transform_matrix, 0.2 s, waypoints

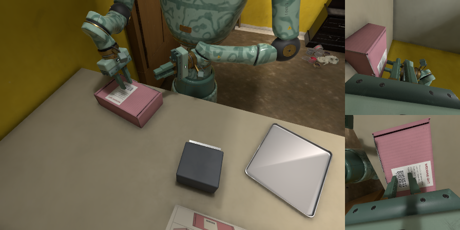R 480 -75 104, 0 20 -98, 100 3 0, 28. L 419 44 156, 91 -41 -2, 1 -3 100, 13. Base. Camera 775 358 546, -48 -35 -81, -55 84 -3
right matrix: -0.031 1.000 -0.002 0.480 0.979 0.031 0.202 -0.075 0.202 0.004 -0.979 0.104; gripper: 0.028
left matrix: 0.409 0.014 0.912 0.419 0.912 -0.026 -0.409 0.044 0.018 1.000 -0.024 0.156; gripper: 0.013
base: 0.000 0.000 0.000

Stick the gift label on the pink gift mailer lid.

right matrix: -0.032 0.999 0.013 0.482 0.979 0.029 0.202 -0.086 0.201 0.019 -0.979 0.127; gripper: 0.041
